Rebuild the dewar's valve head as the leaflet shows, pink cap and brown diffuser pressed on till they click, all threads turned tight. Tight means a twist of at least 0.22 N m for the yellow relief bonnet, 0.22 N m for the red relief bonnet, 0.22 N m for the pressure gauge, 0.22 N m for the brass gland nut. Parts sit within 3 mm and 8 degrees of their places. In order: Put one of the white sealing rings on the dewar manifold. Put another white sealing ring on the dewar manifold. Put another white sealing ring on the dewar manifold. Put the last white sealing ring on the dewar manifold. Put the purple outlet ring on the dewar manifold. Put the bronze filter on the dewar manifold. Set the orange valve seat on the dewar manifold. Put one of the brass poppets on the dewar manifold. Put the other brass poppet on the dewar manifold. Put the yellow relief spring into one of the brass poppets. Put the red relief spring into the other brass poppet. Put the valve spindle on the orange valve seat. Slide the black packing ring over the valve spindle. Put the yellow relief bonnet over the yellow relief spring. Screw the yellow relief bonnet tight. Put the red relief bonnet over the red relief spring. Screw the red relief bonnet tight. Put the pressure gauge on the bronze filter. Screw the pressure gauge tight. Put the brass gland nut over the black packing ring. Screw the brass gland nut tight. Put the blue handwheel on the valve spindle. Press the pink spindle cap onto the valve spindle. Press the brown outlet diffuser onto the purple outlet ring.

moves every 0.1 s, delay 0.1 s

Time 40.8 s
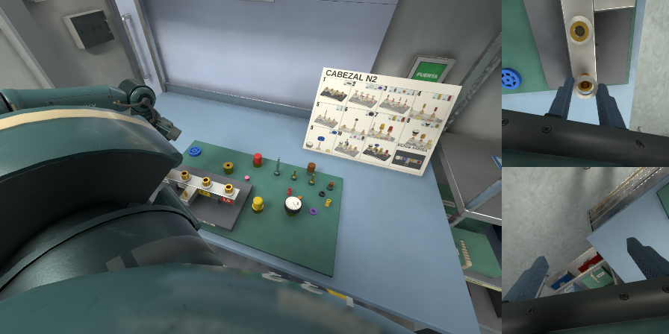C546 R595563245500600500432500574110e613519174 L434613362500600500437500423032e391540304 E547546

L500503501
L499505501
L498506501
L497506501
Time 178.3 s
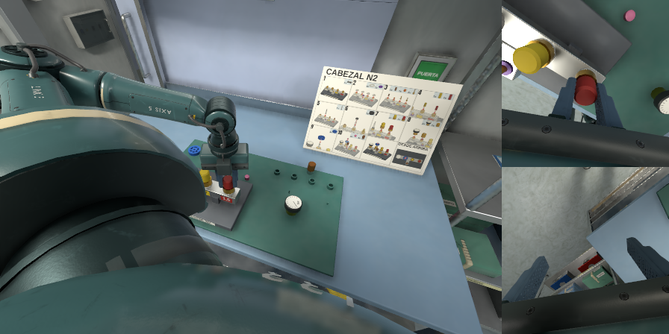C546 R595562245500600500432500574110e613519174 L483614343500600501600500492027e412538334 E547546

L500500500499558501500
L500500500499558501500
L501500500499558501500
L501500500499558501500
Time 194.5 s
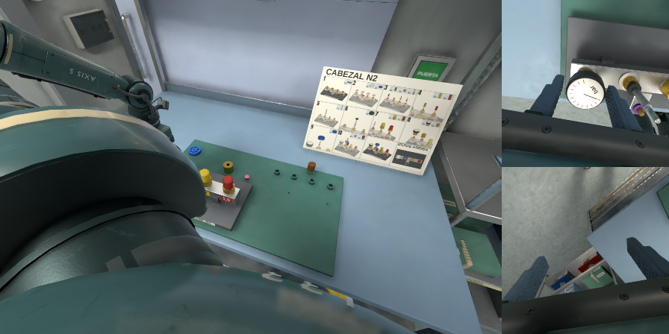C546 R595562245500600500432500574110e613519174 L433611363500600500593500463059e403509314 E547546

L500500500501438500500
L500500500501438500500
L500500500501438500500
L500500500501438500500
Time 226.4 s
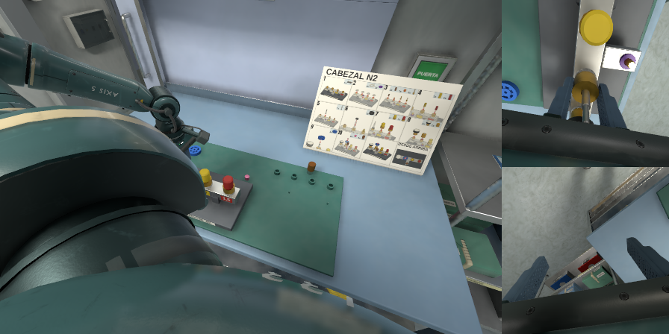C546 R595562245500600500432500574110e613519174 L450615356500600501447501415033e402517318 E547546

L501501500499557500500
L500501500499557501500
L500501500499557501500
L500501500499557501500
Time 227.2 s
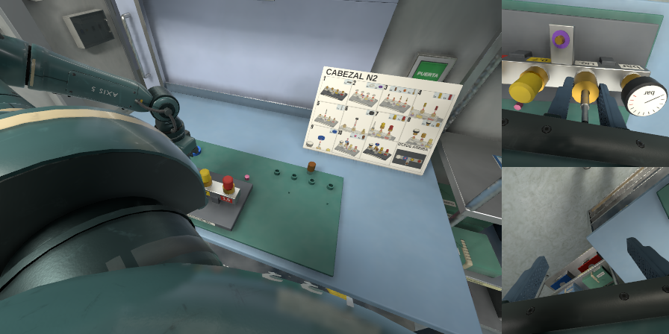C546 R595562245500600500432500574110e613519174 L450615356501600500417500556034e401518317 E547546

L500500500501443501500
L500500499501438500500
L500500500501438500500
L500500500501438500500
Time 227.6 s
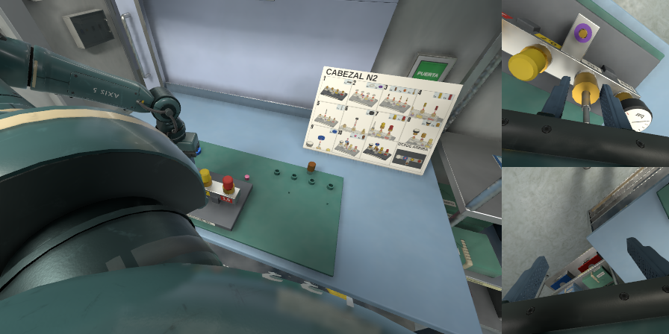C546 R595562245500600500432500574110e613519174 L450615356500600500400500495042e401518318 E547546

L500500500501438500500e499502499
L500500500501438500500
L500500500501438500500
L500500500501438500500
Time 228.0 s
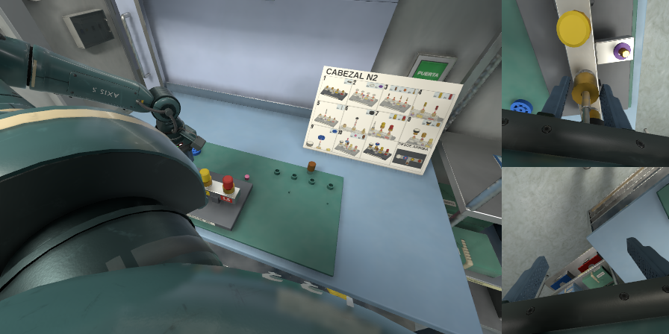C546 R595562245500600500432500574110e613519174 L450615356500600500441500419042e401518318 E547546

L500500500501438499500
L500500500501438499500
L500500500500438500500
L500499501500438500500e499502500
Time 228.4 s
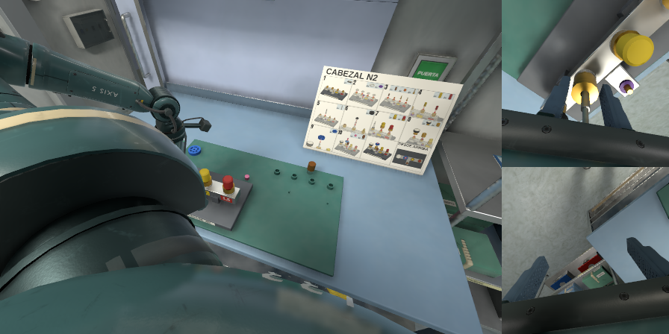C546 R595562245500600500432500574110e613519174 L450615356500600500526500403042e402517318 E547546

L500500500501438500500
L500500500501438500500
L500500499501438500500
L500500500501438500500
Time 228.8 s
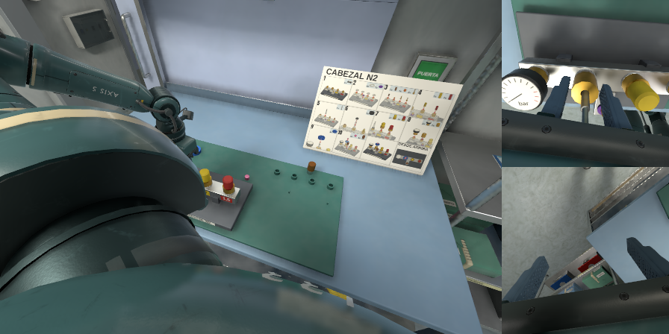C546 R595562245500600500432500574110e613519174 L450615356500600500592500460042e402517318 E547546

L500500500500439500500e499502500
L500500500500438500500
L500500500501438500500
L500500500501438500500
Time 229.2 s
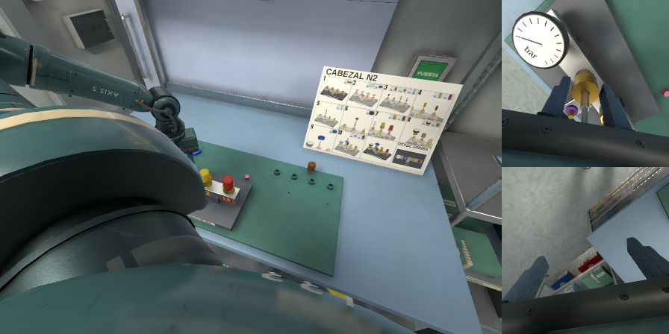C546 R595562245500600500432500574110e613519174 L450615356500600500589500546042e402518318 E547546

L500500500501438500500
L500500500500438500500e499502500
L500500500500438500500
L500500500500447500479
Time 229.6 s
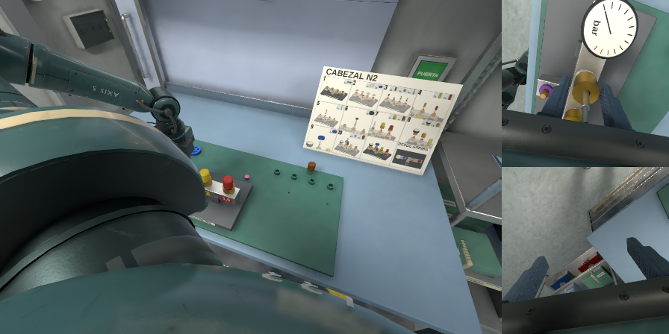C546 R595562245500600500432500574110e613519174 L450615356500600500520500598042e402517318 E547546

L500500500500488500500
L500500500500532500500
L500501500500557500500
L500501500499562500500e499503500
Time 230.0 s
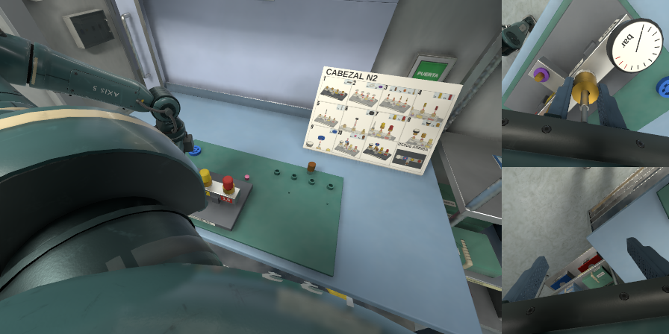C546 R595562245500600500432500574110e613519174 L450615356500600500498500600033e402517318 E547546

L500501500499562500500
L500501500499562500500
L500500500499562500500
L500500500499562500500
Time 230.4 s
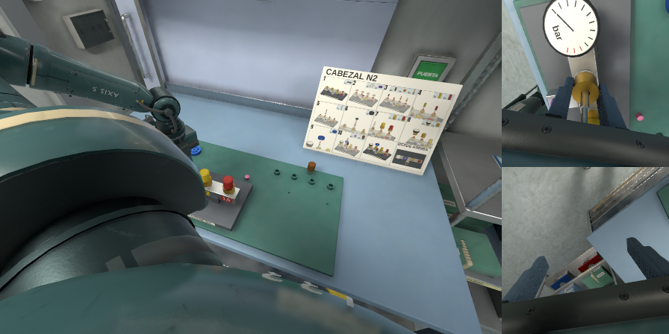C546 R595562245500600500432500574110e613519174 L450615356500600501577500564033e402517318 E547546

L500500500499562500500e500502500
L500500500499562501500
L500500500499562501500
L500500500499562501500e500503501
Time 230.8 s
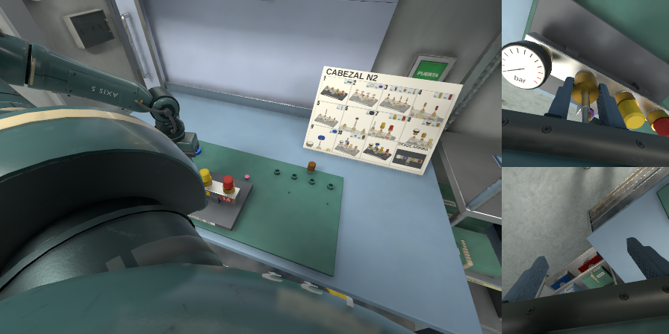C546 R595562245500600500432500574110e613519174 L450615356501600501598500481033e402517318 E547546

L500500500499562501500
L500500500499562501500
L501500500499562501500
L501500500499562501500
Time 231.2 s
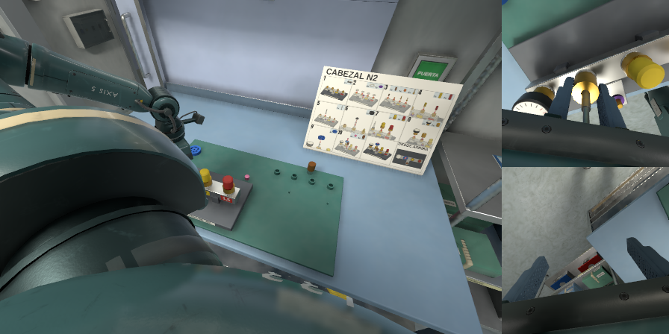C546 R595562245500600500432500574110e613519174 L450615356501600500547500412033e402517318 E547546

L501500500499562500500e499503500
L501500500499562500500
L501500500499562500500
L501500500499562500500
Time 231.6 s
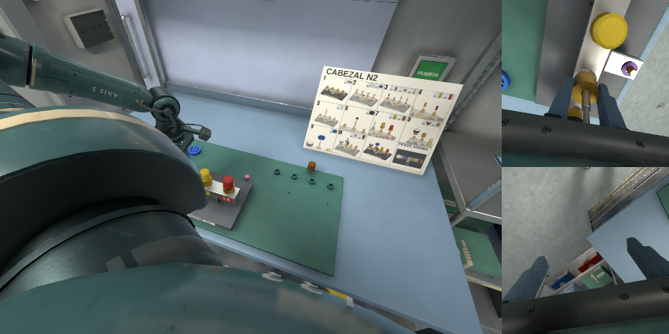C546 R595562245500600500432500574110e613519174 L450615356500600501461501408033e402518318 E547546

L501500500499563501500
L501500499499562501500e499503500
L500500499498562501500
L500500499498562501500
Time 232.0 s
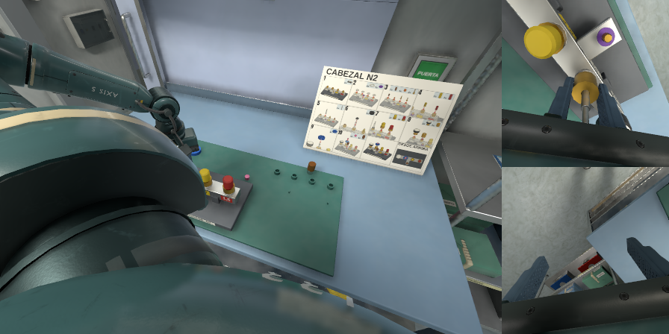C546 R595562245500600500432500574110e613518174 L450615356500600501404501473033e402518317 E547546

L500500499499562501500
L500500500499558501500
L500500500499538501500
hold
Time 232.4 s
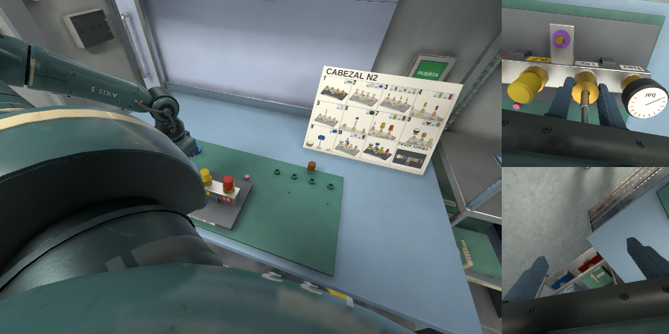C546 R595562245500600500432500574110e613518174 L450615356501600501417501556033e402518317 E547546

L500500500500503501500
hold
hold
L500500500500475501510e498505500
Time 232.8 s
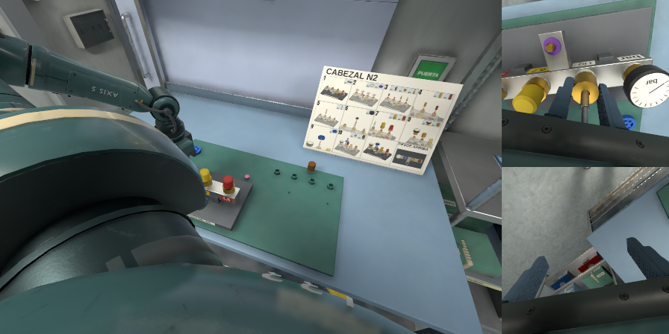C546 R595562245500600500432500574110e613519174 L450615356501600500426500567033e402518318 E547546

L500500500500450501509
L500500500500439501500
L500501500501438501500
L500500500501438500500
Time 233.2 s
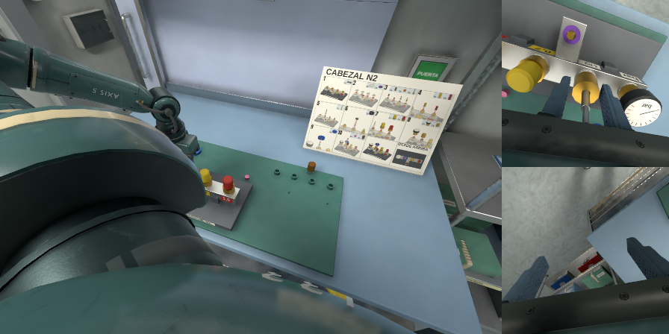C546 R595562245500600500432500574110e613519174 L450615356500600500402500517042e401519318 E547546

L500500499501438500500
L499500500500438500500
L500500500500438500500e499503500
L500500500501438500500
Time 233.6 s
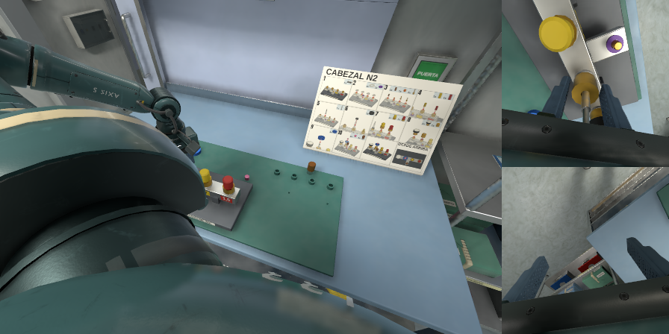C546 R595562245500600500432500574110e613519174 L450615356500600500425500434042e402518318 E547546

L500500500501438500500
L500500500501438500500
L500500500501438500500
L500500500501439500500
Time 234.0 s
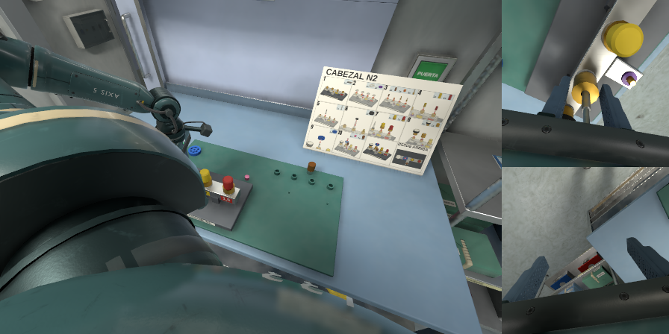C546 R595562245500600500432500574110e613519174 L450615356500600500505500400042e402518318 E547546

L500500500501439500500
L500500500501438500500e499502499
L500500500501437500500
L500500500501438500500
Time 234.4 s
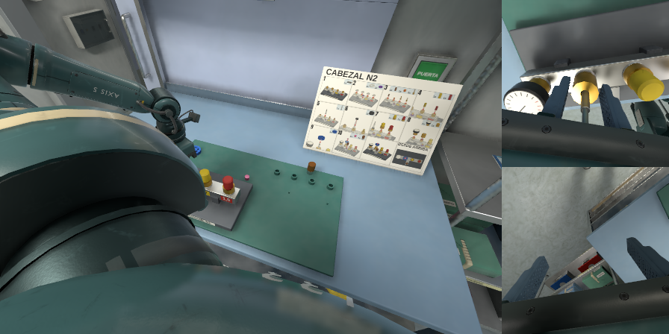C546 R595562245500600500432500574110e613519174 L450615356500600500580500440042e402518318 E547546

L500500500500439500500
L500500500500438500500
L500500500501438500500
L500500500501438500500e499501499
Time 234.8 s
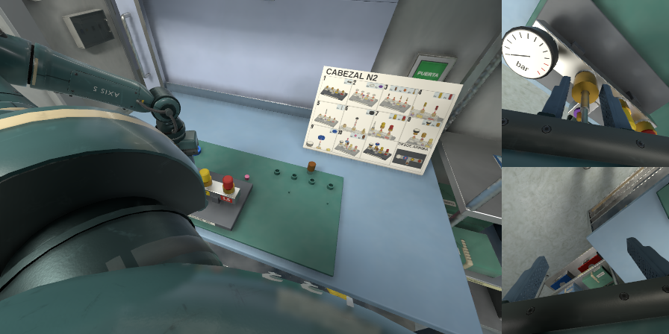C546 R595562245500600500432500574110e613519174 L450615356500600500597500525042e402517318 E547546

L500500500501438500500
L500500500501438500500
L500500500501438500500
L500500500500438500500
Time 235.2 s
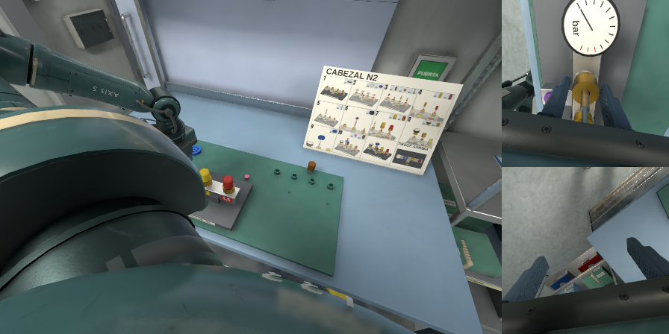C546 R595562245500600500432500574110e613518174 L450615356500600500542500591042e402517318 E547546

L500500500500446500480e499502500
L500500500500488500500
L500500500500532500500
L500500500499557500500
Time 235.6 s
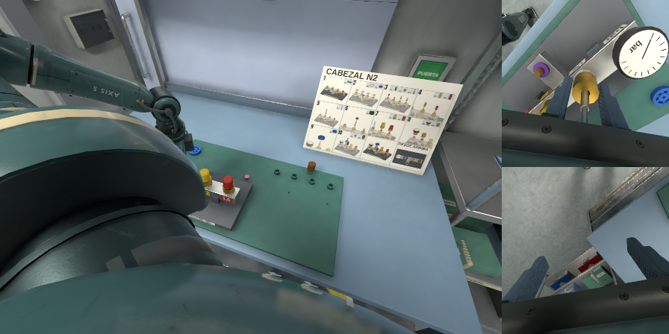C546 R595562245500600500432500574110e613519174 L450615356500600500481500598034e402517318 E547546

L500500500499562500500
L500500500499562500500
L500500500499562500500e498503499
L500500500499562500500
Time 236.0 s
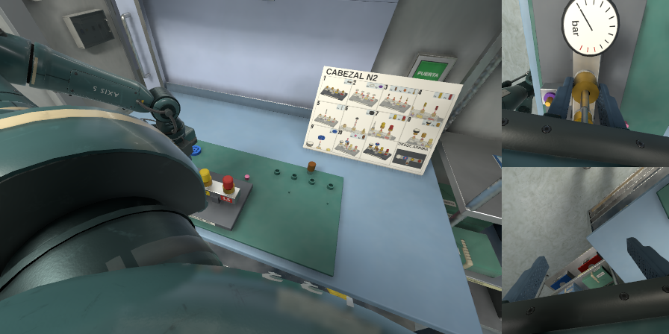C546 R595562245500600500432500574110e613519174 L450615356500600501560499580033e402517318 E547546

L500500500499562501500
L500500500499562501500
L500500500499562501500
L500500500499562501500e500503501
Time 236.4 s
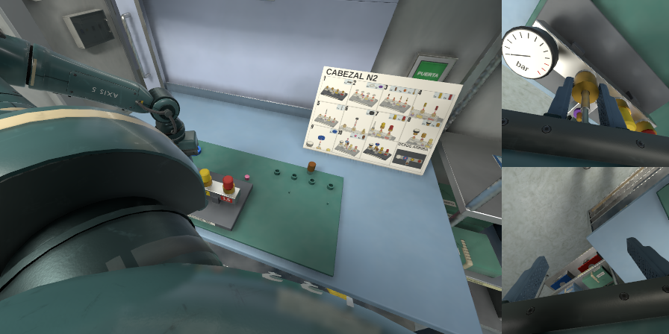C546 R595562245500600500432500574110e613519174 L450615356501600501600499503033e402517318 E547546

L500500500499563501500
L500500500499562501500
L501500500499562501500
L501500500499562500500e499503500
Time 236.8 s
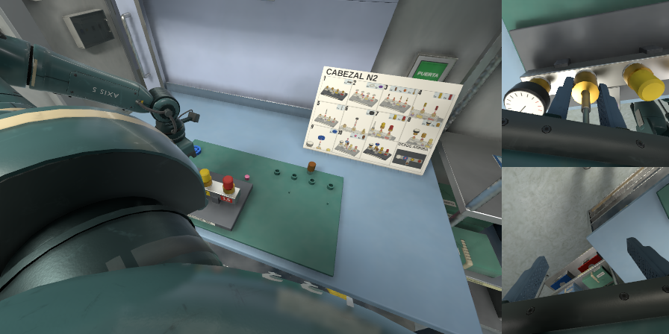C546 R595562245500600500432500574110e613519174 L450615356500600500565500424033e402518318 E547546

L501500500499562500500
L501500500499562500500
L501500500499562500500
L501500500499562500500
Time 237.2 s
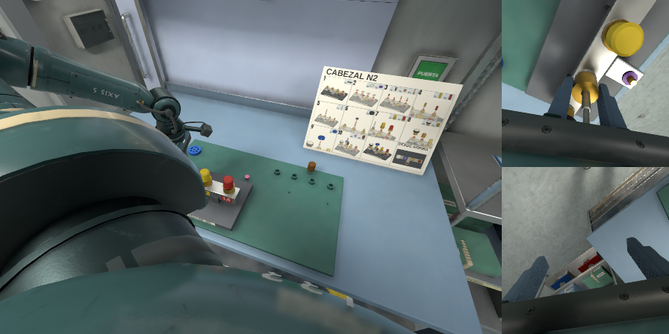C546 R595562245500600500432500574110e613519174 L450615356500600501482501402033e402518318 E547546

L501500499498562500500e499503500
L501500499498562500500
L501500499498562501500
L501500499499562501500
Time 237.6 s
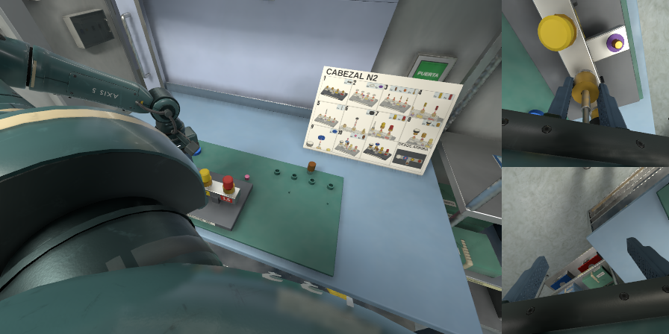C546 R595562245500600500432500574110e613519174 L450615356501600501412501453033e401518317 E547546

L500500499499562501500
L500500499499561501500e499503500
L500500499499554501510
L500500499499513501509
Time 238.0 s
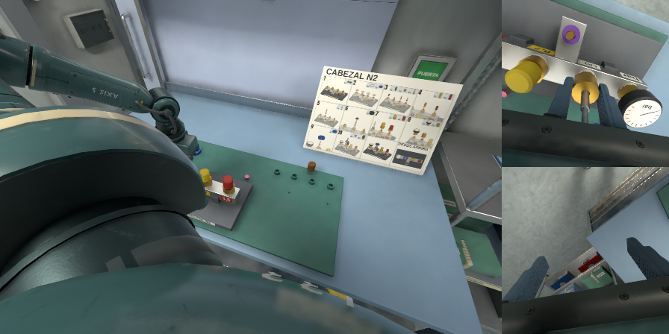C546 R595562245500600500432500574110e613519174 L450616356501600501408500538033e401518317 E547546

L500500500500468501500
L500500500500443501500
L500500500500438501500
L500500499501437501500e501502501
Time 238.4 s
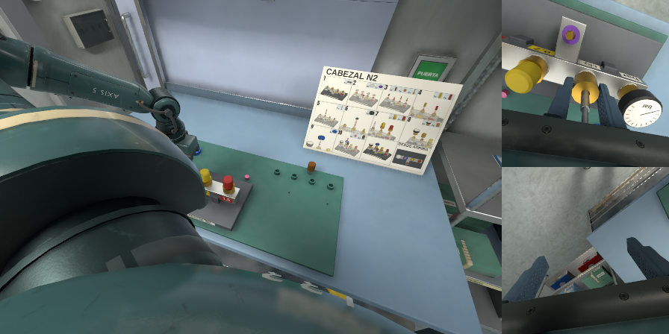C546 R595562245500600500432500574110e613519174 L450616356500600500402500517033e402518318 E547546

L500500500501438500500
L500500500501438500500
L499500500501438500500
L500500500501438500500
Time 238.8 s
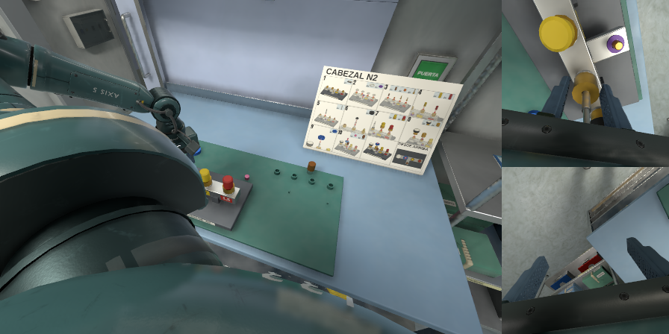C546 R595562245500600500432500574110e613519174 L450615356500600500425500434042e402518318 E547546

L500500500501438500500e499503500
L500500500501438500500
L500500500501438500500
L500500500500438500500
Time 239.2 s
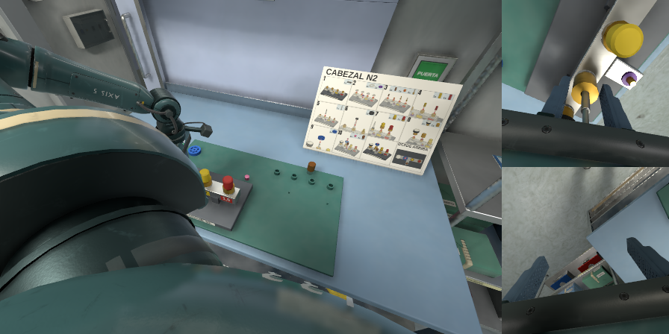C546 R595562245500600500432500574110e613519174 L450616356500600500504501400042e401519318 E547546

L500500500500438500500
L500500500501439500500
L500500500501438500500
L500500500501438500500e499502499
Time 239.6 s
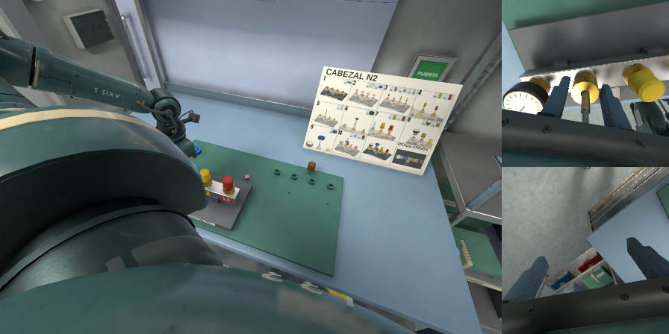C546 R595562245500600500432500574110e613519174 L450616356500600500580500440042e402518318 E547546

L500500500501438500500
L501500500501438500500
L500500500501438500500
L500500500501438500500
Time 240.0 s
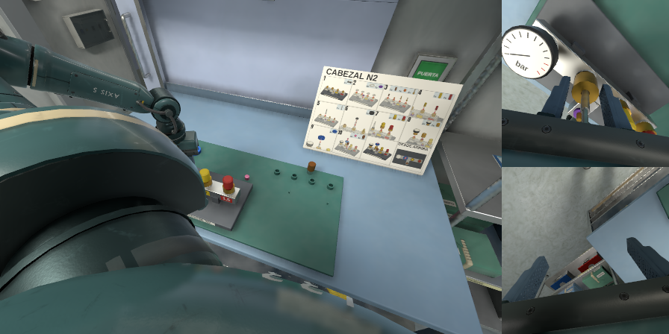C546 R595562245500600500432500574110e613519174 L450616356500600500597500525042e402518318 E547546

L500500500500439500500
L500500500500438500500e499502500
L500500500501438500500
L500500500501438500500
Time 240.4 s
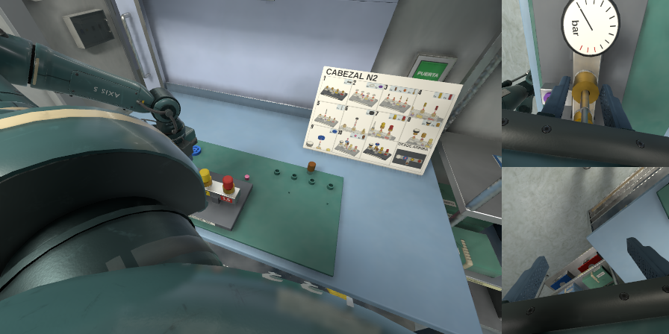C546 R595562245500600500432500574110e613519174 L450616356500600500541500591042e402518318 E547546

L500500500500442500500
L500500500500463500500
L500500500500486500500
hold
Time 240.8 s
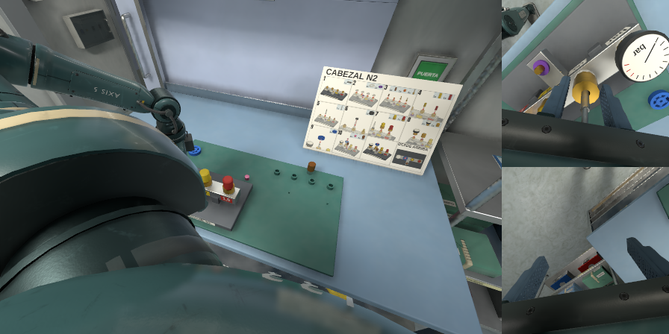C546 R595562245500600500432500574110e613519174 L450616356500600500467500595042e402517318 E547546

L500500500500500500500
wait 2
L500500500500525500479
L500500500499550500500e498504499
L500500500499561500500
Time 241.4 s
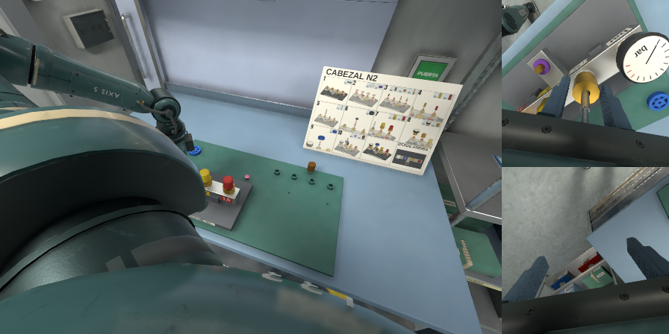C546 R595562245500600500432500574110e613519174 L450616356500600500477500597039e402517318 E547546

L500500500499561500500
L500500500499562500500
L500500500499562500500
L500500500499562500500
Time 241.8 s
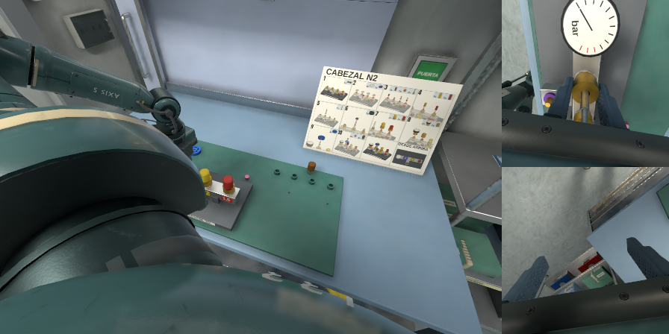C546 R595562245500600500432500574110e613519174 L450616356500600500561500579033e402518318 E547546

L500500500499562500500
L500500500499562501500e499504500
L500500500499562501500
L500500500499562501500
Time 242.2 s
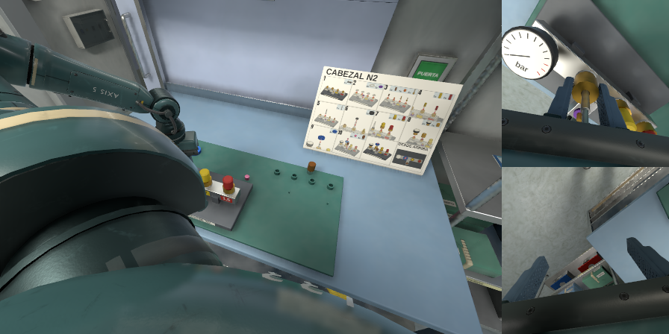C546 R595562245500600500432500574110e613519174 L450616356501600501600499503033e402517318 E547546

L500500500499562501500
L500500500499562501500
L501500500499562501500
L501500500499562500500e499503500
